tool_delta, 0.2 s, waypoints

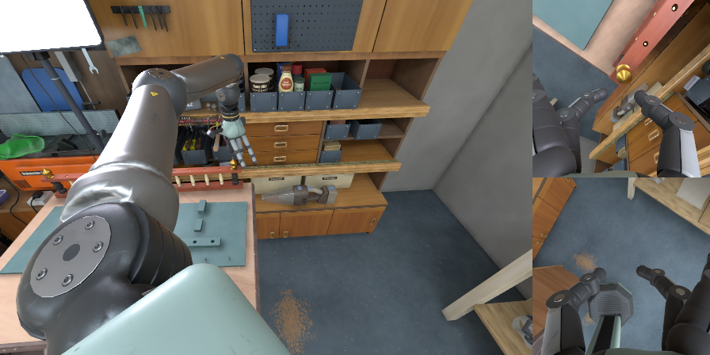R 492 482 83, 32 90 28, 66 0 -75, 40, tips 0 -30 145, 23 102 129, 0 28 147, -23 103 129. L -121 520 717, 0 100 0, -60 0 80, 35, tips 0 27 145, 23 -101 131, 0 -25 147, -23 -102 129. Base. Head 48 42. Camera 702, 0 67 74, 100 0 0

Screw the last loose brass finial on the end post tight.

R500500500500500500501t500500500i500500500m500501500r500500500 L501501503500500464501t500500500i500498499m500500500r500501501 B500500500
